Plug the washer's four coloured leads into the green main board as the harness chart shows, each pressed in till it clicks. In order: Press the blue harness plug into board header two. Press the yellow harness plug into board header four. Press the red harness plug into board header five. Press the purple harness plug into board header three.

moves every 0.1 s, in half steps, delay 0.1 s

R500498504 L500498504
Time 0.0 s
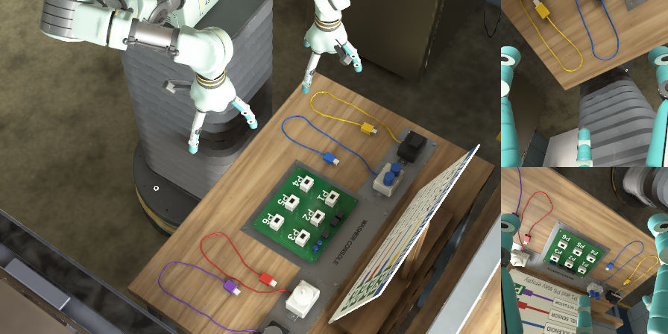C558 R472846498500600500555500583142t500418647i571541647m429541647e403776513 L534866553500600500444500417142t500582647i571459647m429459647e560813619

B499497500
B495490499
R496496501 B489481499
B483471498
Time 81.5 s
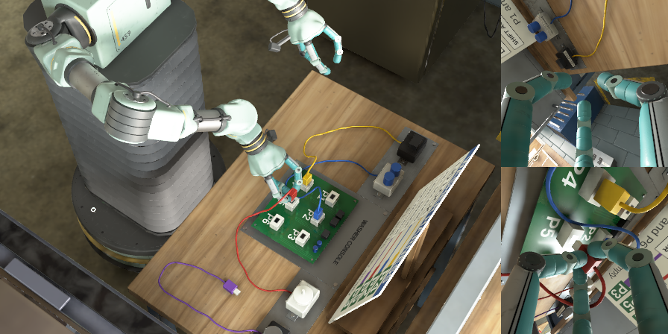C558 R513907489551578464564438455009t500495640i516504645m484503645e429823486 L537876562550578463436562545035t500526647i522487647m479487647e516803649

R498504501
R498506501
R498506501
R496508501
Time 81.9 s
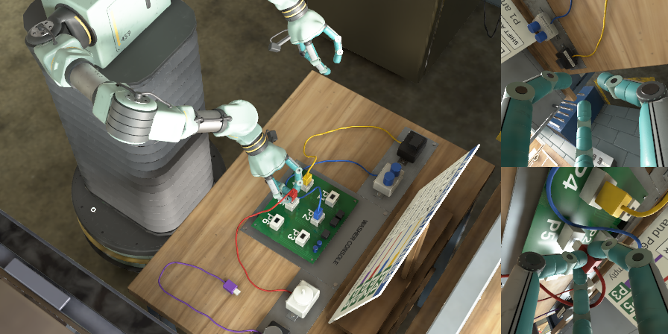C558 R514908490551578464564438455009t500495640i516504645m484503645e429824486 L537876562550578463435562545035t500526647i522487647m479487647e516803649

R496508501
R496508501
R497508499
hold
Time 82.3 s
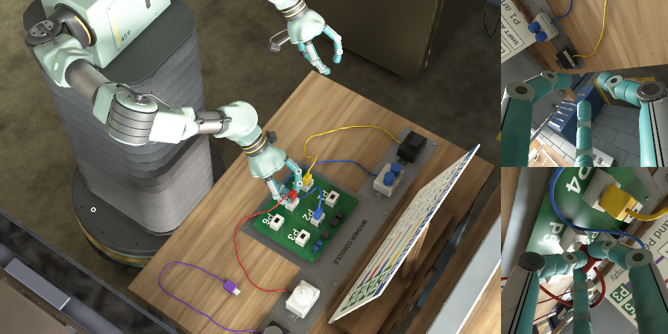C558 R513910490551578464564438455009t500495640i516504645m484503645e429825486 L537875562550578463436562545035t500526647i522487647m479487647e516803649

hold
R497508499
R497516499
R497522499
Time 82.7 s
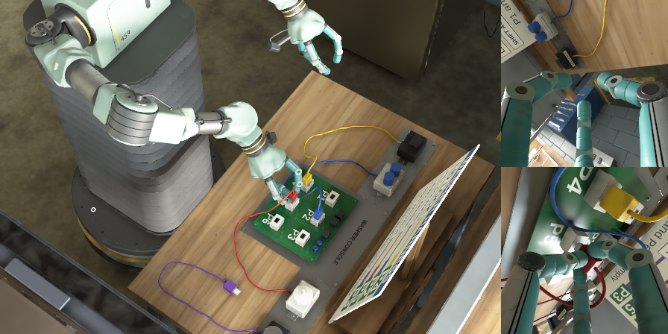C558 R513910490551578464564438455009t500495639i516504645m484503645e429825486 L537875562550578463436562545035t500526647i522487647m479487647e516803649

R500522500
R499524498
R499526498
R499526498
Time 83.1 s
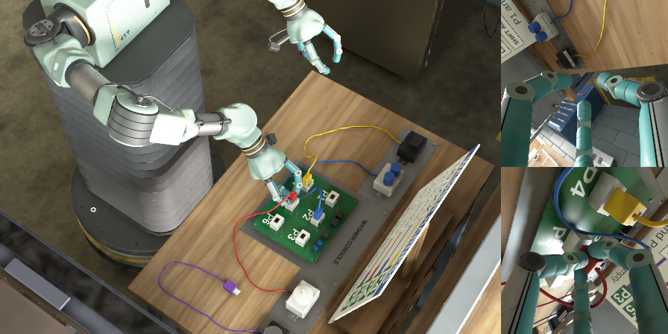C558 R513912490551578464564437455009t500496639i515505645m484504645e430827486 L536875563550578463436562544035t500526647i522487647m479487647e516803649

R499516498
R499508498
R499500498
hold
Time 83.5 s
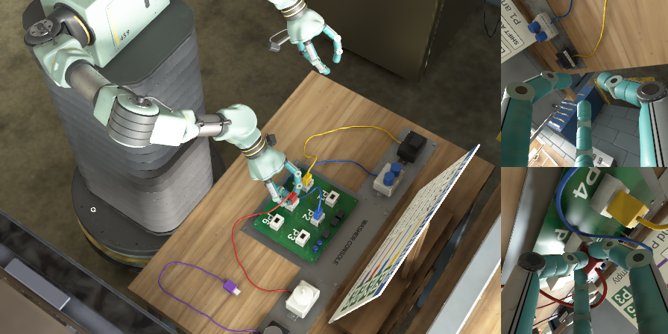C558 R513913490551578464564437455008t500496639i515505645m484504645e430827486 L537875562550578463436562544035t500526647i522487647m479487647e516803649

R499500498
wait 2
Rt500507497i474489484m526489484
R499500498t500496502i486496493m514496493
Rt500484506i501504500m499504500
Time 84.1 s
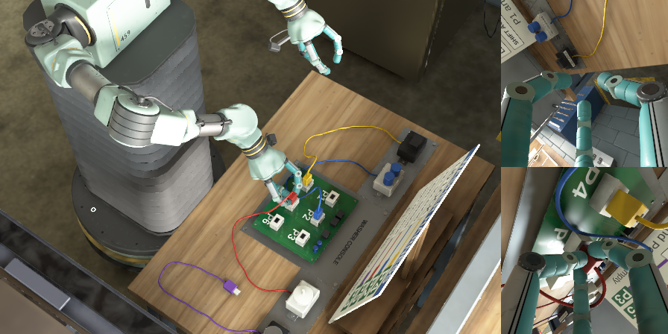C558 R513912490551578464564438455009t500495640i516504645m484504645e430827486 L537875562550578463436562545035t500526647i522487647m479487647e516803649

R499498498t500480507i506507502m494507502
Rt500483505i507508502m493508502
R496494501t500485505i506508502m494509502
R491486504t500485505i502503501m496507501
